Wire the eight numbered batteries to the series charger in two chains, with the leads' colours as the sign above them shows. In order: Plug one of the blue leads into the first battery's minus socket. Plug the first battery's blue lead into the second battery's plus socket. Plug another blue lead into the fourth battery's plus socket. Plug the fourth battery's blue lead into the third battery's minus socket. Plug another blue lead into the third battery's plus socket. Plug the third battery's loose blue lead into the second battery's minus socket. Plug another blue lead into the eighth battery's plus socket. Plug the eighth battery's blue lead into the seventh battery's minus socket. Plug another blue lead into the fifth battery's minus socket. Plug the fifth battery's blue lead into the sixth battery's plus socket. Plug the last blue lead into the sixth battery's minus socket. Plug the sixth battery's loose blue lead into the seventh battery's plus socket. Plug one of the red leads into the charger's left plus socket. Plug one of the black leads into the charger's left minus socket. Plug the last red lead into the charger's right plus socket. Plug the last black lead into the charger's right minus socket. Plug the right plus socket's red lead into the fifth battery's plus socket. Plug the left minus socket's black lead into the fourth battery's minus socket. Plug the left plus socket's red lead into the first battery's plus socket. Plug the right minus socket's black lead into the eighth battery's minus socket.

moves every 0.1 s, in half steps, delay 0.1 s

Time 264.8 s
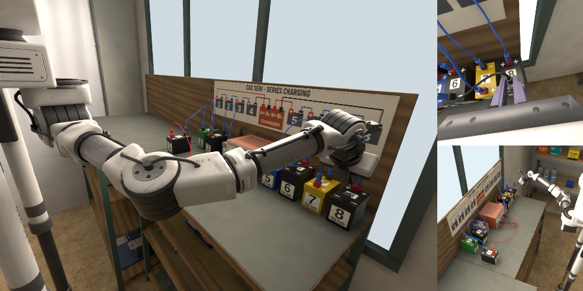C519 R589564372555571544563500422013e471542322

R498510499
R495520497502500501500
R497524497
R499518498
R500516500
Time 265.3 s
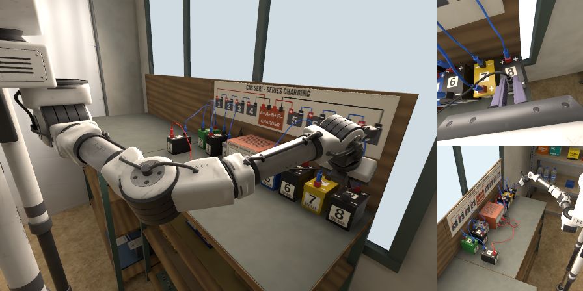C519 R588567372554571545563501422013e471545321

R501516502
R501512502
hold
hold
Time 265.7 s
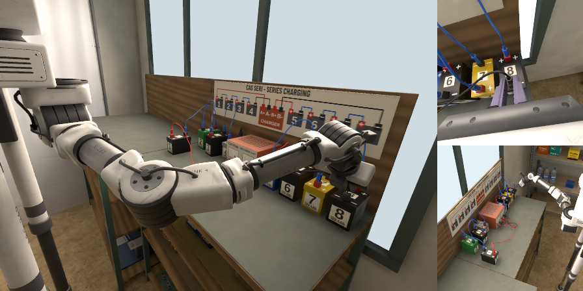C519 R588569372555570545563501422013e470546321

R500514500
R501522502e501502502
R503528503e501502504
R504530505
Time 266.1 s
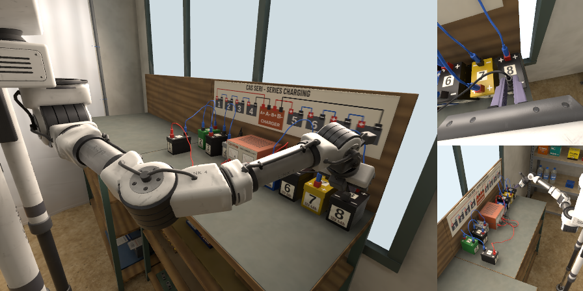C519 R588571372555570545563501422013e470547321

hold
hold
hold
R503520503
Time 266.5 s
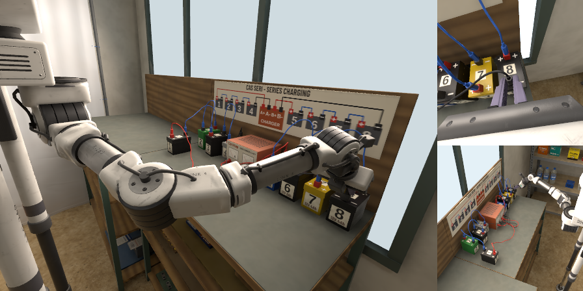C519 R588572372555570546563501422013e470547321

hold
hold
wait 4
R501508502
R500500500
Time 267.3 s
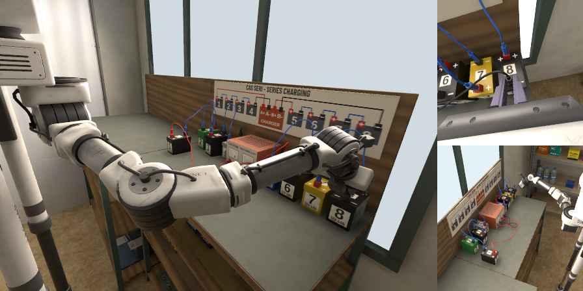C519 R588572372555570546563501422013e470547321

R498498501
hold
hold
R498498501498498501512
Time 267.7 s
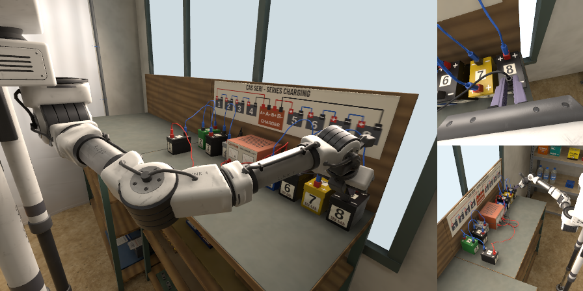C519 R588572372555571545563501422013e470547321

hold
R498498501501500502500
hold
R499498498
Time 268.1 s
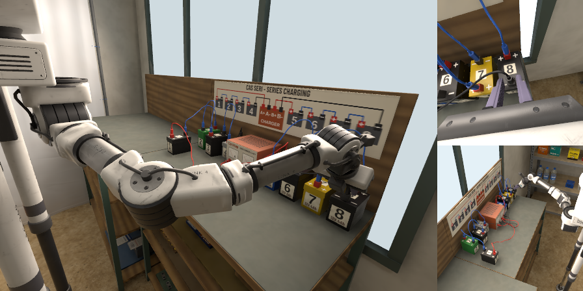C519 R588572372554571545563501423025e470547321

R496494495
R489484491500500500540
R471468486498500501540
R453454482495498504530
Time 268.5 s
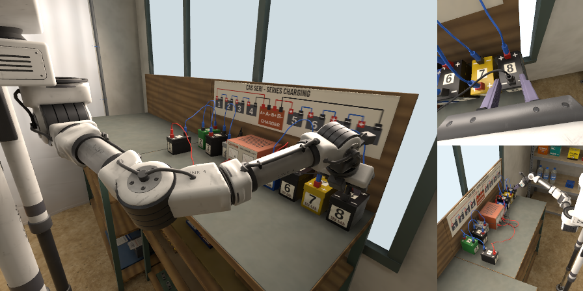C519 R586570371554571545563501423046e470546320

R435444490492498509500e474464460
R421442500489498514500e472456460
R411442509488498516500e473452464
R407442517488496516500e477452471
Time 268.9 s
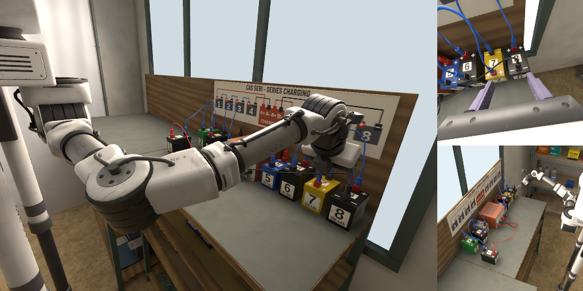C519 R572558369549577541564500423069e464540312

R404444520488496516500e478450475
R404446522488496516500
R404446522486496517500
R404446522486496517500e487444491
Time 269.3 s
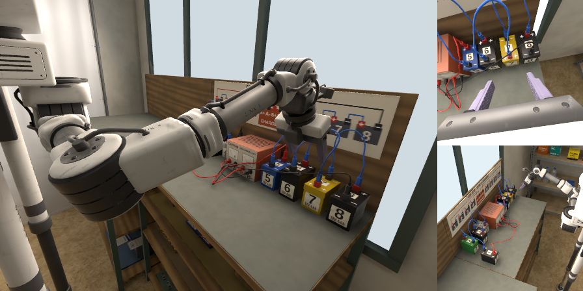C519 R553546373540585535566500425069e459530307

R402444522486496517500e483442490
R402446522488496516500e484442494
R402446520488496516500
R402448520489496518500
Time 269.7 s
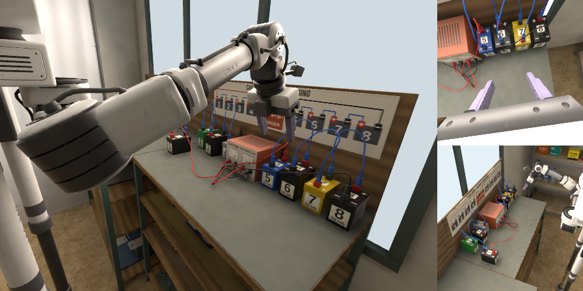C519 R533535377530592527567500426069e455519305

R402448520486496517500
R402452520486496517500e487444506
R401460518486498517500e485448504
R407470517488498516500e487458504
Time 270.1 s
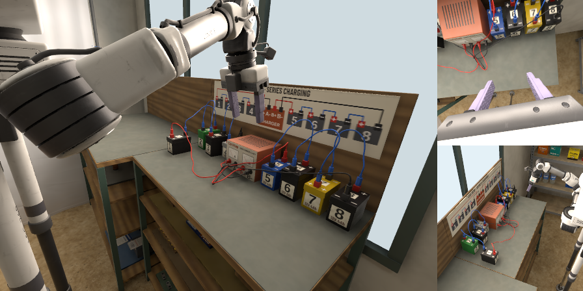C519 R513524381519596519569501428069e453509305

R431486512491498511500e490474503
R455496509494498508500
R476502505
hold
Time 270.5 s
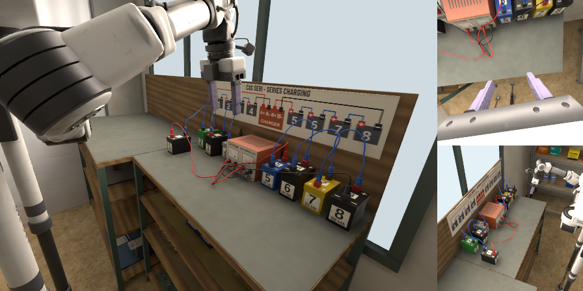C519 R500522383512598513569501428069e450502305

hold
hold
hold
hold
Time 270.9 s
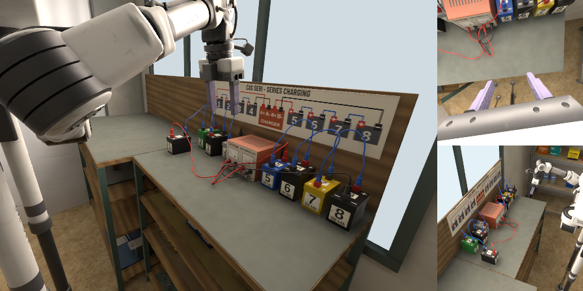C519 R500522383512598513570501428069e450502305

hold
hold
hold
hold
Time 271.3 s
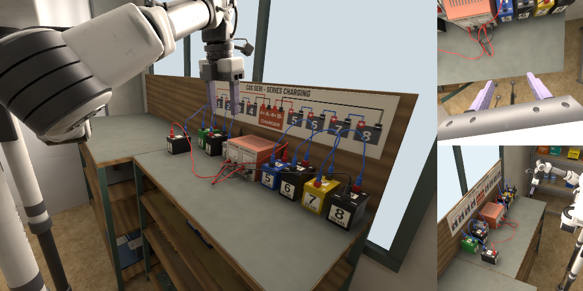C519 R500522383512598513570501428069e450502305

done
